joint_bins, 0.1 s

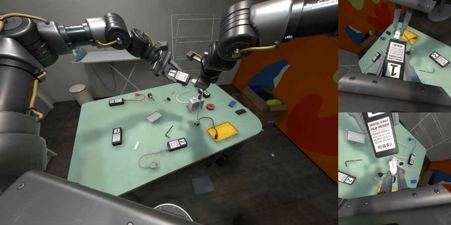R joints 128 5 -114 99 -57 -4 -74, 613 -4 328, 59 17 -79, 80 -23 56, 14. L joints 115 37 -106 94 -35 25 -133, 627 109 348, 25 -71 -65, -80 23 -56, 50. Torso joints 765. Base. Head 14 46. Camera 129 20 612, 67 17 -72, 24 -97 0

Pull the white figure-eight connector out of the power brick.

128 128 128 128 128 128 128 17 128 128 128 128 128 128 128 93 128 128 128 128 128 128
